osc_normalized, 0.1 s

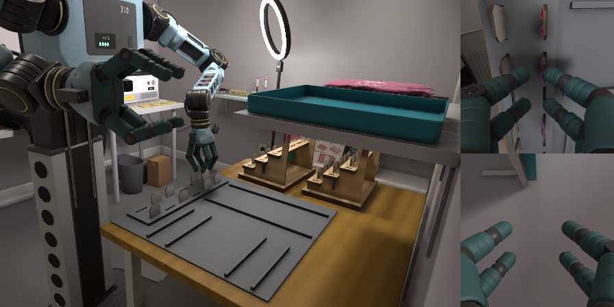R 552 -389 403, 99 14 -1, 1 0 100, 48, tips 18 -32 131, 19 32 131, -19 32 131, -19 -32 131. L 321 153 88, 11 -2 -99, 97 -21 11, 13, tips 19 14 131, 19 -15 131, -19 -14 131, -19 14 131. Base. Camera 785 -735 470, -36 88 -31, 92 40 5

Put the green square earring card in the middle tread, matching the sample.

[0.000, 0.000, 0.000, 0.000, 0.000, 0.000, 0.14, 0.000, 0.000, 0.000, 0.000, 0.000, 0.000, 0.000, 0.000, 0.000, 0.000, 0.000, 0.000, -0.083, -0.135, -0.011, -0.001, -0.005, 0.014, 0.77, 0.000, 0.000, 0.000, 0.000, 0.000, 0.000, 0.000, 0.000, 0.000, 0.000, 0.000, 0.000, 0.000, 0.000, 0.000]
